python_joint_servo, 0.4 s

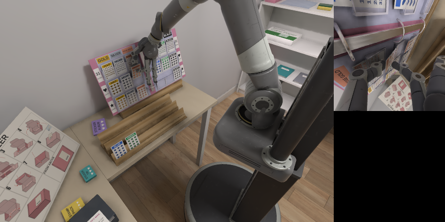R joints -16 23 -30 108 47 45 119, 694 -8 1021, 49 28 -83, -87 14 -47, 12, tips 0 -19 176, 30 121 160, 0 16 179, -30 124 158. Torso joints 729. Base. Camera 8 639 1558, 44 -58 -68, -81 -59 -3
arm.servo_j([-0.272, 0.405, -0.531, 1.880, 0.820, 0.786, 2.075])
arm.gripper.move(0.012)
arm.move_thumb(0.000, -0.019, 0.176)
arm.move_index(0.030, 0.121, 0.160)
arm.move_middle(0.000, 0.016, 0.179)
arm.move_ring(-0.030, 0.124, 0.158)
torso.move(0.729)
base.move(0.000, 0.000, 0.000)

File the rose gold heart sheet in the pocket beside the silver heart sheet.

arm.servo_j([-0.279, 0.393, -0.538, 1.881, 0.803, 0.792, 2.088])
arm.move_index(0.030, 0.125, 0.156)
arm.move_middle(0.000, 0.017, 0.179)
arm.move_ring(-0.030, 0.125, 0.157)
